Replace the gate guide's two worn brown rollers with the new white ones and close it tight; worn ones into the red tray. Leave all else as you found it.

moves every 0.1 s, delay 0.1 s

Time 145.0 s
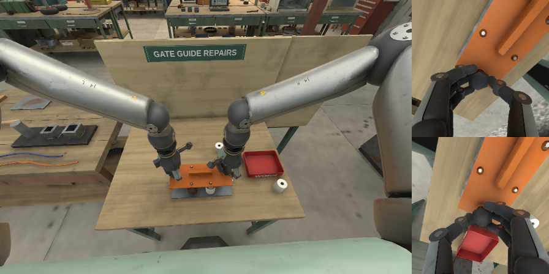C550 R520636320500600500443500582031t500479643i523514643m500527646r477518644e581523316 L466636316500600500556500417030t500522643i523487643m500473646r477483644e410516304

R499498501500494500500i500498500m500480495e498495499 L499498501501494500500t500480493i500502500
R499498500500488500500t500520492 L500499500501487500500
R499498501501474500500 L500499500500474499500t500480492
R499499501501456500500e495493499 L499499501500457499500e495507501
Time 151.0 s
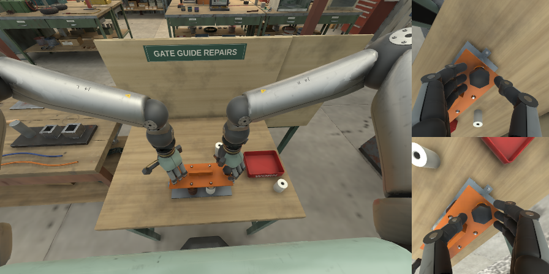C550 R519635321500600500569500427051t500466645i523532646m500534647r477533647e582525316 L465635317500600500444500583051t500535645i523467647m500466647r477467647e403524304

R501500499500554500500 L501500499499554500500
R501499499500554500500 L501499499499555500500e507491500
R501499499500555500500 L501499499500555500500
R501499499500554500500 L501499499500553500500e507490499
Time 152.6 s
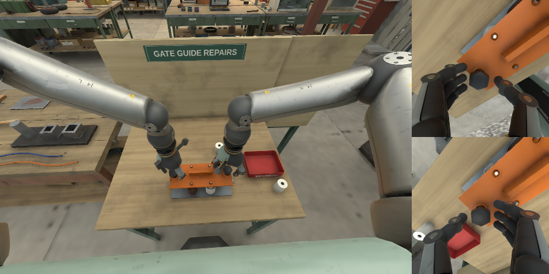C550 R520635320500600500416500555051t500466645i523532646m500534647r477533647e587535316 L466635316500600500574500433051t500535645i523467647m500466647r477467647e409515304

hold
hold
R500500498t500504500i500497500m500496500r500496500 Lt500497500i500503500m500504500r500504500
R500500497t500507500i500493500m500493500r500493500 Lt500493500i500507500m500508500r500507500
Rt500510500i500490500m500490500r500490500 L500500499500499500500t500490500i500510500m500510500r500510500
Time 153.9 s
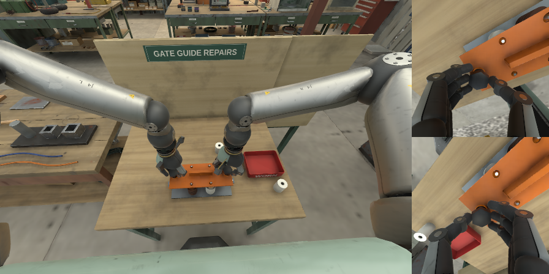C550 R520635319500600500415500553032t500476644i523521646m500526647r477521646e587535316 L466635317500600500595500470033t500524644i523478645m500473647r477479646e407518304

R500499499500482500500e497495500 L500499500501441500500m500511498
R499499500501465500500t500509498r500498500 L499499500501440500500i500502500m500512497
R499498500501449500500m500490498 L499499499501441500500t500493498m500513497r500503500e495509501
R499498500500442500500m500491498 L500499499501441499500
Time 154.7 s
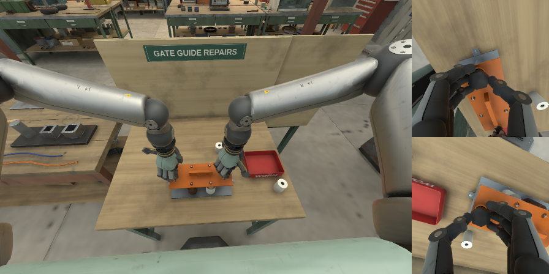C550 R521635320500600500418501442032t500476645i523519645m500525647r477518646e585529316 L465634317499600500521500598032t500523644i523482645m500473647r477483646e402526304

R496499499500441500500e491490501 L501500499501441499500e495509500
R495499499500441500500e490488501 L501500499501441499500
R494499498500440501500e491490500 L501499499501441499500
R495499497500442501500e493493500 L501499499501442500500
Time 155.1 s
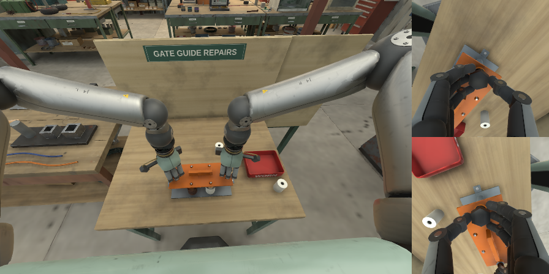C550 R521635321501600500494500400032t500475645i523519645m500525646r477518646e583525316 L464635317499600499436500577032t500523644i523483645m500473647r477483646e400530304

R496499497500441500500e492491500 L501499499501440500500
R496499496500441500500e491491500 L501500499502441500500e500503500
R496499495500440500500i500499500m500491498r500499499e492490499 L501499499502440500500e502496501
R497499495500441501500e493492499 L501499499501441500500
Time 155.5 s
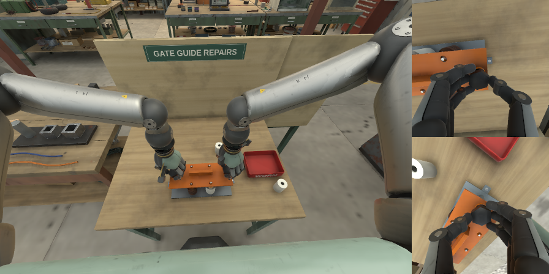C550 R520635321501600501573500432032t500477644i523519645m500526647r477518646e580521315 L464634316500600499400500500032t500523644i523483645m500474647r477484646e399532304

R498499495500441501500m500489498r500499500e493490498 L501500500501441500500
R499500495500441500500 L501500500501441500500
R499499495500441500500 L501499500501443500500e501507501
R499499496499442500500e501503501 L500500500501457500500e504494501
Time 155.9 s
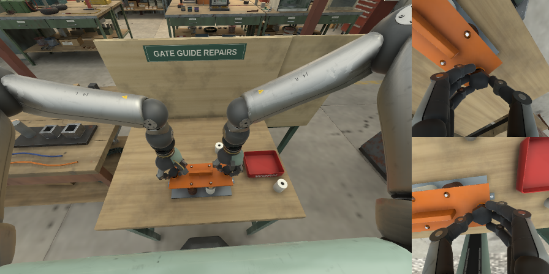C550 R519635320500600501599500514032t500478644i523518645m500527647r477517645e577516314 L465634316500600499438499422032t500523644i523483645m500474647r477484646e398534304

R500500496500441500500t500507498i500499500m500487497 L500500500501472500500
R500500497500442501500m500486497 L500499500501487500500e503496500
R500500497500443500500t500506498
R499499497500457500500
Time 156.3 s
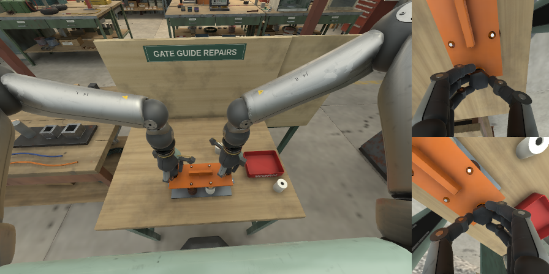C550 R519635320500600501553499585032t500479644i523517645m500528647r477517645e576515314 L465634316500600500479500402032t500523644i523483645m500474647r477484646e399532304

R499500498499474500500
R498500498499486500500
hold
hold
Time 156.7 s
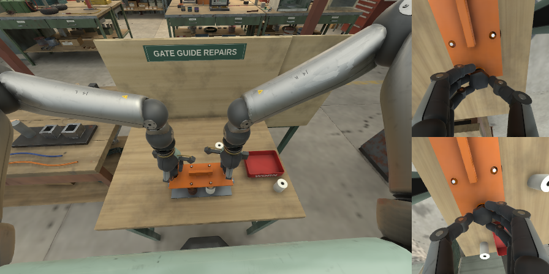C550 R520634320501600500509500600032t500479644i523517645m500528647r477517645e575513314 L465634316500600500479500402032t500523644i523483645m500474647r477484646e399532304

R499499499500500500500
hold
hold
hold
R500499499500500500500
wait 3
Rr500499500 Lm500511498
R498500498500502500500t500503499m500494499 L499500500500501501500t500496499m500505499
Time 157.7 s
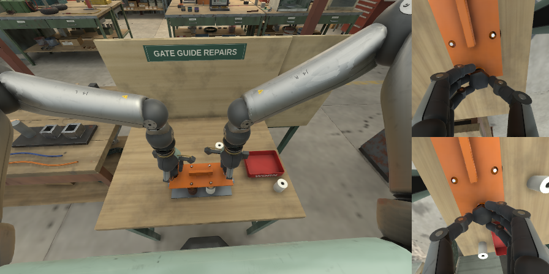C550 R520634320501600501508499600032t500478644i523517645m500527647r477517645e575513314 L465634316501600500479500402032t500523644i523483645m500474647r477484646e399532304

R498500497499503501500t500499500m500500501r500501500 L499500500500502501500t500501500m500500499r500499500
R498500498499503501500i500501500m500501500 L499500500500502500500i500499500m500499500
R498500498500503501500r500502500 L499500500500503500500
R498500498500507500500t500498500i500502500m500500499 L499500499500508500500t500501500i500498500m500499500r500498500
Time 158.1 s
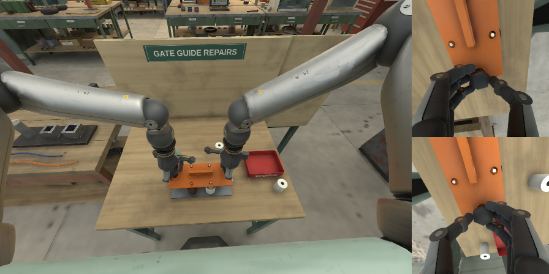C550 R520634320500600500512500599035t500478644i523517645m500530648r477517645e575513314 L465634316500600500477500403034t500525645i523483645m500473647r477483646e399532304

R499500498500514500500i500503500m500500499r500502500 L499499499500515500500i500497500m500498500r500498500
R499499499500530500500t500494500i500507500m500504499r500507500 L499499499500530500500t500505500i500493500m500495500r500494500
R500499499500546500500t500491500i500511501m500507499r500514500 L499499499500546500500t500510500i500488501m500492500r500487501e504494500
R500499499500553500500t500491500i500511501m500508499r500515500 L500499500500553500500i500489501m500494500r500487501
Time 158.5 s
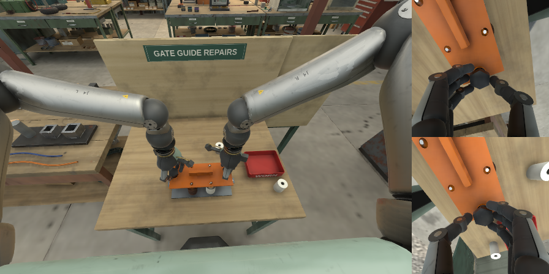C550 R519634319500600500545500589041t500474644i523522645m500533647r477523646e577516314 L465634316500600500444500417040t500528645i523477645m500470647r477479646e400530304

R500499500500553500500t500493501r500509501e504509502 L500499500499553500500t500505500i500492501m500497500e504491500
R500500500500554500500i500505501m500501500r500503501 L500499500499553500500m500500499
R499500500500555500500m500497501r500499501 L500499500500555500500m500501499r500498500
R500499500500554500500m500495500e505509502 L500500500500554500500m500501500e505491500
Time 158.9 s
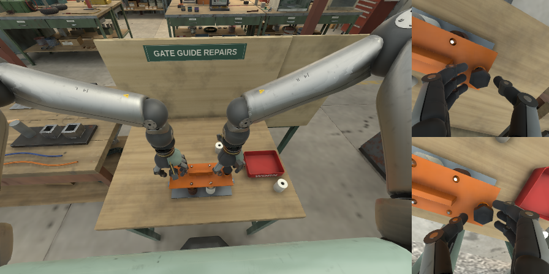C550 R519634320500600500593500538055t500467645i523531646m500539646r477534646e579519315 L465634317500600500404500473051t500534645i523468646m500466647r477468647e401527304

R500499501500555500500t500499500m500495500r500499500 L500499500499555500500i500499500
R500499500500555500500 L500499500499555500500
R501500500500554500500e504509501 L501499500500554500500e507492500
R501500500500554500500 L501499500500554500500
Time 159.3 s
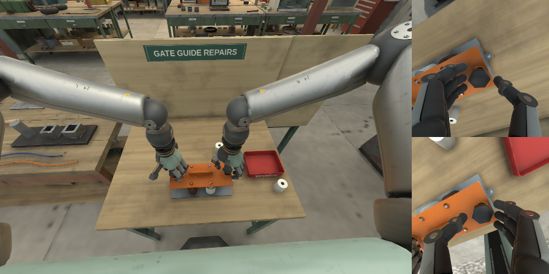C550 R519634320500600500590500457051t500466645i523533647m500534647r477533647e581523316 L465634317500600499415500553050t500534645i523467646m500467647r477468647e403524304

R501499499500554500500 L501499499500554500500
R501499499500553500500e504508501 L501499499500553500500e508490500
R501499499500554500500 L501499499500554500500
R501499499500554500500 L501499499500554500500
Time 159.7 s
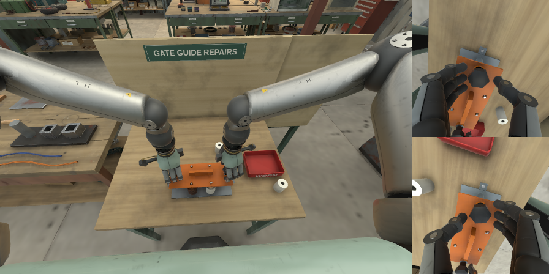C550 R520634320500600500530500405051t500465645i523533647m500533647r477533647e583527316 L465634317500600500481500598050t500534645i523467646m500467647r477468647e406519304

R501500499500555500500e504508501 L501500499499555501500e509491500
R500499499500554500500 L501499499499554501500e506497501
R501499498500554500500 L501499499500554500500
R501500498500554500500 L500500498500554500500
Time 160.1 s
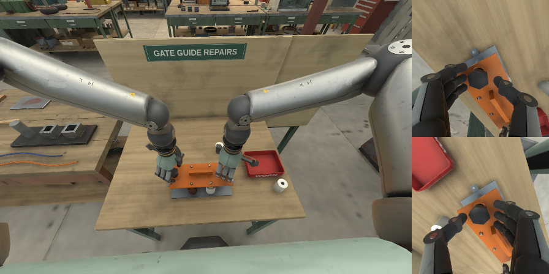C550 R520634320500600500451500413051t500465645i523533647m500533647r477533647e585530316 L465634317499600500559501580050t500534645i523467646m500467647r477467647e409516304

R500500498499555500500e503508500 L500499498499555500500e502499501
R500499498500554500500 L501499497499554500500e496506501
R500499498500553500500e499496500 L500500498500553500500
R500499498500553500500e499495500 L499499498500553500500e502498500
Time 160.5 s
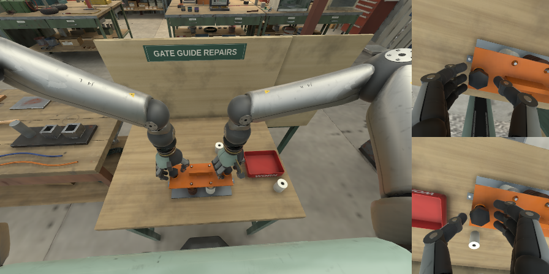C550 R520634320500600500403500477051t500465645i523533647m500533647r477533647e586533316 L466634317500600500599500511050t500534645i523467646m500467647r477467647e408516304

R499499498500552500500 L500498498499551500500e497504501
R500500498500541500500 L500500498499541500500
R500499499500526500500 L499500499500527500500
R500499499500513500500 L499499499500513500500
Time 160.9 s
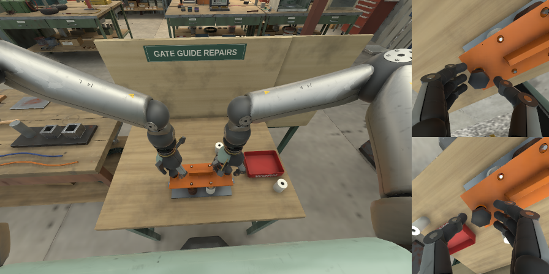C550 R520635320500600500412500548051t500465645i523533647m500533647r477533647e586534316 L466634316500600500582500442050t500534645i523467646m500467647r477467647e408517304

hold
hold
hold
hold
Rt500504500i500497500m500496500r500496500 L500499499500507500500t500497500i500503500m500504500r500504500
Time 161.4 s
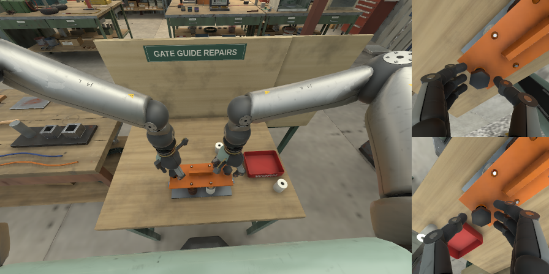C550 R520635320500600500418500558051t500465645i523533647m500533647r477533647e587534316 L466634316500600500574500433050t500534645i523467646m500467647r477467647e408516304

Rt500507500i500493500m500493500r500493500 L501499499501512500500t500493500i500507500m500507500r500507500
R500499498500499500500t500510500i500490500m500490500r500490500 L501499499501508500500t500490500i500510500m500510500r500510500
R500499498500498500500t500512500i500489500m500489500r500489500 L500500498500503500500t500489500i500511500m500511500r500511500
R500499499500498500500t500502499i500500499m500499500r500499500 Lt500498500i500501500m500502500r500501500
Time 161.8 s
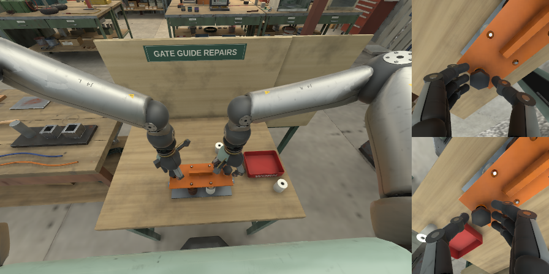C550 R520635320500600500418500557039t500471645i523527647m500527647r477527647e587534316 L466634316500600500566500425039t500529645i523473646m500473647r477474647e409516303

R500500499500497500500t500502498i500501499m500499499r500501499 Lt500498499i500499499m500502499r500500499
R501500499500491500500t500505497i500500499m500497498r500500499 Lt500494498i500500499m500504498r500500499
R501499499500482500500t500508497m500495498e499496500 Lt500492497i500502499m500506498r500503499
R500499499501465500500t500507498i500498500r500498499 L500500499500498500500t500491497i500505499m500508498r500505499
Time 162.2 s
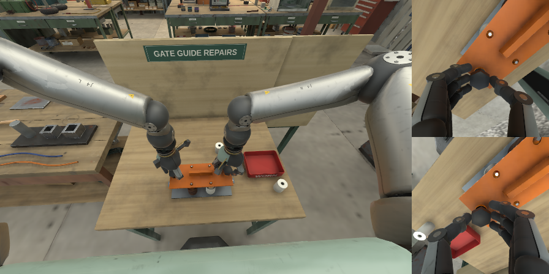C550 R520635320500600500414500551034t500475644i523524646m500527647r477524646e587534316 L466634316500600500566500425033t500525644i523476646m500474647r477477646e409516303

R500499500501449500500t500508499i500496500m500492499r500496500e497490499 L500499499500495500500t500492498m500509498
R499498500500442500500r500497500 L500499499500490500500
R499498500500442500500t500508498r500497500 L500499500500482500500i500502500m500510498r500502500
R498499500500441500500t500509497i500498499m500491498r500497499e496491500 L500499500500466500500
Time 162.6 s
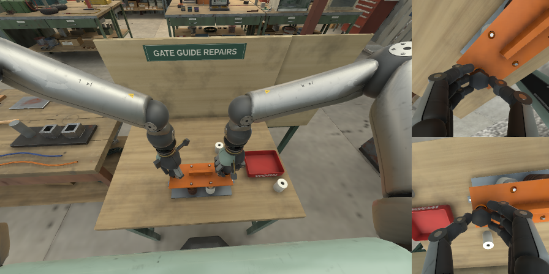C550 R520634320500600500401500486033t500476644i523520646m500526647r477521646e585530316 L466634316500600500572500430032t500523644i523480645m500474647r477481645e408516304

R498499500500440500500t500510497m500492498 L500499500501452500500t500492498m500511498
R497499500500440501500 L500499500501446499500
R496499499500442501500i500499500r500499500e494491500 L500500500501446499500i500501500m500512497r500502499e495509502
R496499498501440501500e492490500 L500500500501444500500
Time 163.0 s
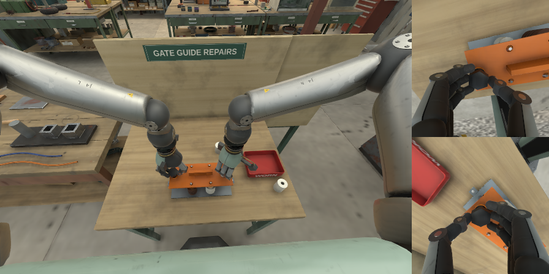C550 R521634320500600500449500414032t500476644i523518645m500525647r477519645e584527315 L466634317500600500599500487032t500522644i523482645m500473647r477482645e406520304

R495499498501441500500e492492501 L500500499501445500500
R495499497500442500500e492492500 L500499499501445499500
R495499496500441500500e492492500 L500500499501445499500
R495499495500441501500e492491499 L500499498501446499500m500514497r500502500
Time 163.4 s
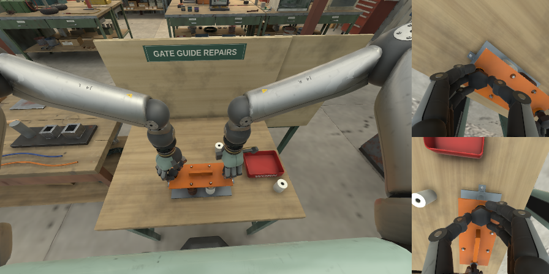C550 R520634321500600501535500406032t500476644i523518645m500526647r477518645e581522315 L465634317499600500575500566031t500522644i523482645m500472647r477482645e404523304

R497499495499440501500e492490499 L500499498501445499500
R498499495499441500500m500490498r500499500e492490499 L501500498501445500500
R498499495500441500500e491491499 L501500499501445500500
R499499495500441500500e492492499 L501499499501445499500
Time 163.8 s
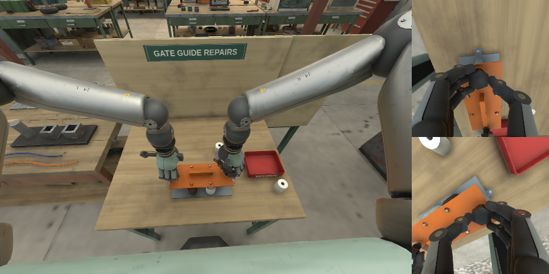C550 R520634321500600500595500469032t500477644i523518645m500527647r477518645e579517314 L465634317499600500502500600031t500522644i523482645m500473647r477483645e402527304

R499500495500440501500e498499500 L501500499501444499500
R500500495500442501500t500508498i500499500m500487497r500499500e502503501 L502500499501445500500
R501499496500442500500t500507498 L502500499501445500500
R501500496499441500500 L502500499501445500500
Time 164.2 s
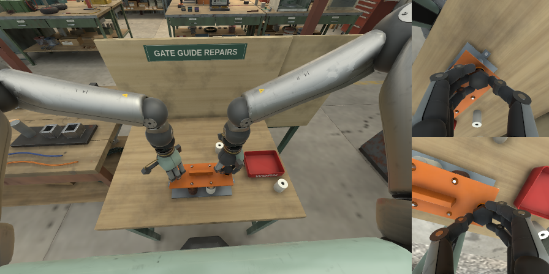C550 R520634320500600501584500554032t500479644i523518645m500528647r477517645e578516314 L465634317500600500427500569031t500523644i523482645m500473647r477483645e400531304

R500500497499444500500 L502500499501445500500m500511498e504498501
R500499497500457500500 L501500500501445500500e504492500
R500499497500472501500 L501499500502444500500
R500500498499487501500 L501500500501444500500
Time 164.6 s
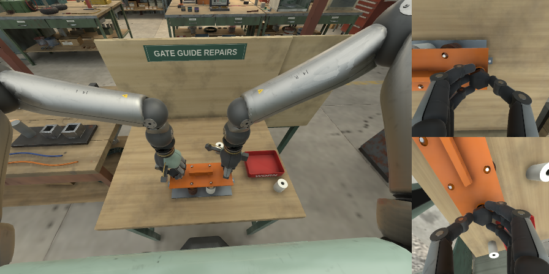C550 R520634320501600501521499598032t500479644i523517645m500528647r477517645e575513314 L465634316500600499400500492031t500523644i523482645m500474647r477484645e399531304

R499500498499496500500 L501500500501446500500e505498502
L501500500501444500500e504492501
L501500500501446500500
L500500500501459500500
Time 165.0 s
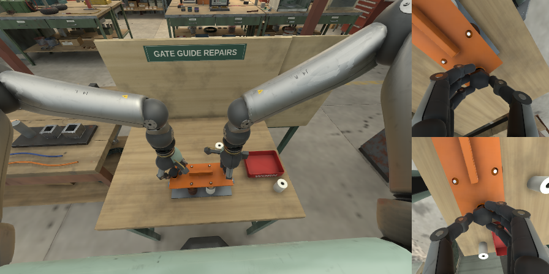C550 R520634320500600500508500600032t500479644i523517645m500528647r477517645e575512313 L465634316500600500439500421031t500524645i523482645m500475647r477484645e399531304

L500500500501474500500
L500500500500487500500
hold
hold
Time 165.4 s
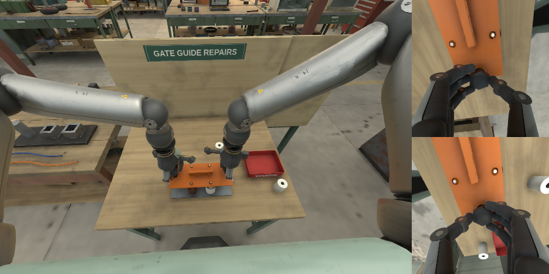C550 R520634320500600500508500600032t500479644i523517645m500528647r477517645e575512313 L465634316500600500479500402031t500524645i523482645m500475647r477484645e399533304

R499500498500501500500t500505499m500489498 L499500499500502500500t500493498m500508498
R499500498500502500500t500502500m500496500 Lt500498499m500503499
R499500498500503501500t500499500m500501500r500501500 L499500500500503501500t500501500m500499500
R499500498499504501500i500501500 L500500500500504501500i500499500r500499500
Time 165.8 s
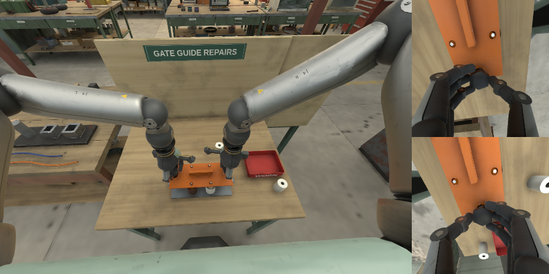C550 R520634320500600501509499600033t500478644i523517645m500529647r477517645e575512313 L465634316500600500478500402032t500524645i523482645m500474647r477484645e399533304

R500500498499508500500t500499500i500502500m500501500r500501500 L500500499500507500500t500501500i500498500m500499500r500498500
R500500499500515500500t500499500r500501500 L499500499500514500500t500501500m500499500e501496500
R499500499500531500500t500497500i500504500m500502500r500503500 L499500499500531500500t500503500i500496500m500497500r500496500
R499500499500546500500t500492500i500509501m500506499r500509500e503508503 L499499499500547500500t500507500i500491501m500494500r500490501
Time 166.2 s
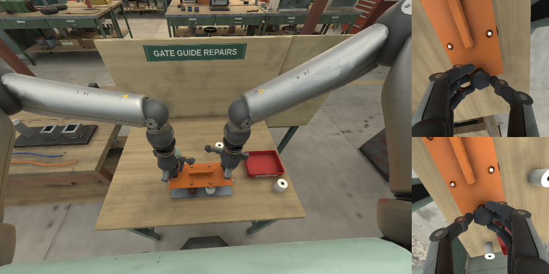C550 R520634320500600500522500597036t500477644i523518645m500531648r477519646e576513313 L465634316500600500467500406035t500526645i523481645m500473647r477483645e400533304

R500500499500552500500t500489500i500512501m500509498r500514500 L500499500500553500500t500511500i500488501m500493500r500486501
R500499499500555500500i500511501m500508498 L500499500500555500500t500510500i500490501m500494499e505492500
R500499500500555500500i500507501m500503500r500506501 L500499500499555500500t500504500m500498500r500493501
R500499501500554500500m500498501 L500499500499554500500m500501500e505492500
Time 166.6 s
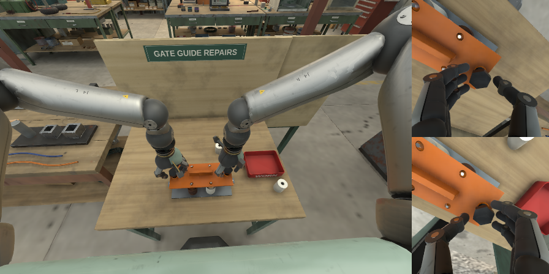C550 R519634319500600500583500556053t500468645i523529646m500539646r477531646e578517314 L465634317500600501411500455051t500535645i523470646m500466647r477471646e400529304

R499499500500554500500m500496501 L500499500499554500500t500498500r500498500
R499499500500555500500m500495500e503508502 L500499500500555500500i500499500r500499500
R500500500499555500500i500501500m500496500 L500499500500554500500t500499500
R501499500499555500500m500497500 L501499500500555500500e507490500
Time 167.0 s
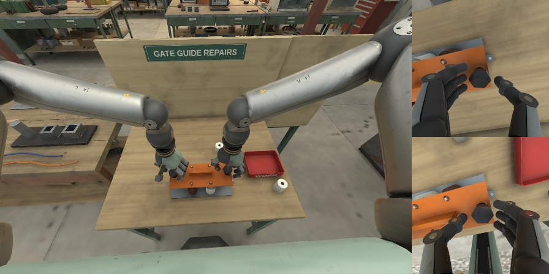C550 R519634320500600500598500478053t500466645i523532646m500536647r477533647e580521315 L465634317500600500406500534051t500535645i523468646m500467647r477467647e402526304

R501499499500554500500 L501500500499555501500
R501500499500555500500e503508501 L501499499499555501500
R502500499500555499500 L501499499500554500500
R501499500500554500500 L501499499500554500500e506490499
